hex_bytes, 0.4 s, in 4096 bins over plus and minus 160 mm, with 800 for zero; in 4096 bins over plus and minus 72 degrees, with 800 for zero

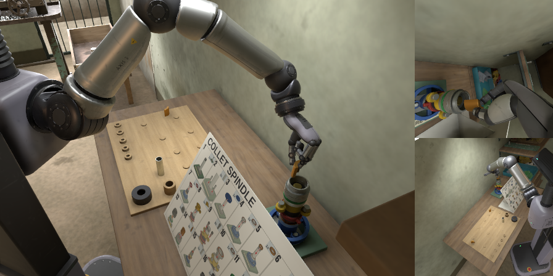R 201 470 494, -21 94 -27, 74 -3 -67, 0, tips 13 29 104, 14 46 106, 5 37 55, -8 35 48. Base. Camera 730, -1 62 78, 100 1 0

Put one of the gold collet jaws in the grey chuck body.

8247FE8757F87F680FFF8800800800800800800800800800800800800800800800
